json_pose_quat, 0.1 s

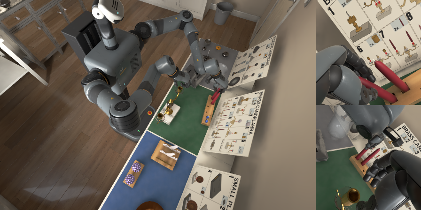R 418 100 238, 2 -2 -100, 88 48 0, 38, tips 17 20 123, 26 74 125, 6 74 125, -13 40 66. L 640 243 133, 0 0 -100, -99 -15 0, 9, tips 17 -34 123, 25 -60 125, 6 -58 125, -14 -42 57. Base. Camera 539 -428 996, -21 40 -89, 88 47 0
{"right": {"position": [0.418, 0.100, 0.238], "rotation": [0.012, 0.509, 0.861, -0.006], "gripper": 0.038, "thumb": [0.017, 0.020, 0.123], "index": [0.026, 0.074, 0.125], "middle": [0.006, 0.074, 0.125], "ring": [-0.013, 0.040, 0.066]}, "left": {"position": [0.640, 0.243, 0.133], "rotation": [0.001, -0.758, 0.652, 0.000], "gripper": 0.009, "thumb": [0.017, -0.034, 0.123], "index": [0.025, -0.060, 0.125], "middle": [0.006, -0.058, 0.125], "ring": [-0.014, -0.042, 0.057]}, "base": [0.000, 0.000, 0.000]}

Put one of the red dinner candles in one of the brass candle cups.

{"right": {"position": [0.429, 0.084, 0.237], "rotation": [0.013, 0.503, 0.864, -0.006]}, "left": {"position": [0.639, 0.242, 0.148], "gripper": 0.000, "thumb": [0.018, -0.044, 0.121], "index": [0.025, -0.055, 0.123], "middle": [0.006, -0.054, 0.123], "ring": [-0.013, -0.042, 0.056]}}
